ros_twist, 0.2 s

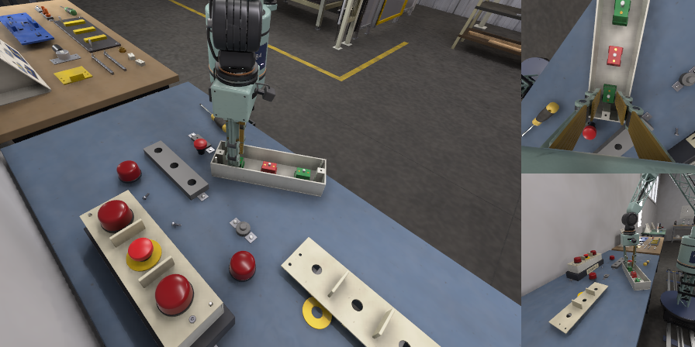R 567 -520 65, -5 4 -100, 56 -82 -6, 39. Base. Camera 968 -883 569, -43 52 -74, 71 70 8

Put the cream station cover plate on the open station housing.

twist: {linear: {x: 0.000, y: 0.000, z: 0.115}, angular: {x: 0.00, y: 0.00, z: 0.00}}
gripper: {position: 0.039}
cmd_vel: {linear: {x: 0.000, y: 0.000}, angular: {z: 0.00}}
